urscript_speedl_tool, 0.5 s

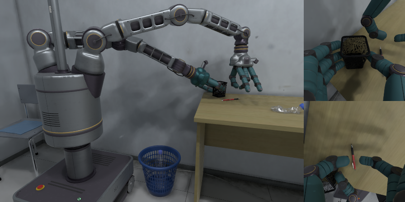R 572 277 1244, 1 100 -7, 10 -7 -99, 26, tips 0 -28 208, 37 164 207, 0 26 211, -37 164 207. L 458 283 1339, 83 48 30, 34 0 -94, 71, tips 0 52 232, 37 -49 235, 0 -48 234, -37 -46 235. Camera 1106, -1 27 96, 100 3 0

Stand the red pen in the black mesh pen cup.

speedl(in_tool([0.000, 0.002, -0.001, -0.01, 0.00, 0.00]), a=5) # right
rq_move(222) # right
set_thumb([0.000, 0.000, 0.000]) # right
set_index([0.000, 0.000, 0.000]) # right
set_middle([0.000, 0.000, 0.000]) # right
set_ring([0.000, 0.000, 0.000]) # right
speedl(in_tool([0.000, 0.003, 0.003, 0.00, 0.00, 0.00]), a=5) # left
rq_move(184) # left
set_thumb([0.000, 0.000, 0.000]) # left
set_index([0.000, 0.000, 0.000]) # left
set_middle([0.000, 0.000, 0.000]) # left
set_ring([0.000, 0.000, 0.000]) # left
